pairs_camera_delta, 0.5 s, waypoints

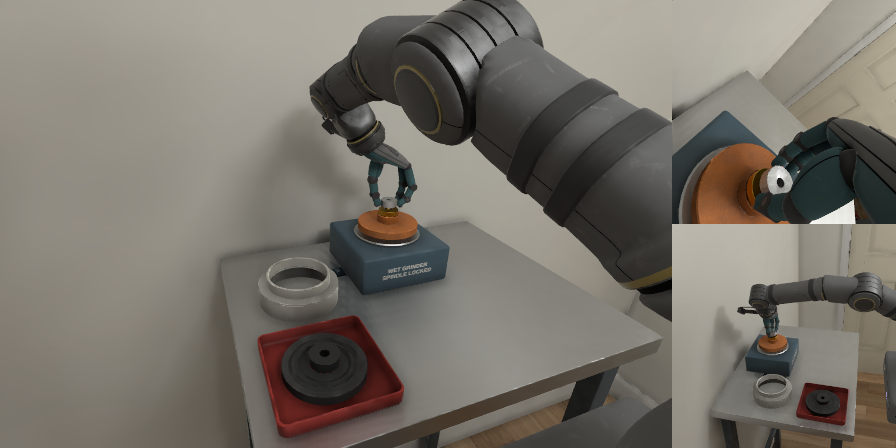R 95 -44 687, -2 91 41, 97 -9 24, 26, tips 14 20 105, 18 58 106, 3 59 105. Base. Camera 374, 2 -91 -41

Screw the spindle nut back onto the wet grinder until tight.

position x=-1 y=+2 z=-3 rotation rx=+0.5 ry=-63.4 rz=-27.9 grip=+10 thumb thumb_x=-1 thumb_y=-6 thumb_z=+0 index index_x=+0 index_y=+4 index_z=+0 middle middle_x=+0 middle_y=+4 middle_z=+0 | base forward=+0 left=+0 turn_left=+0.0
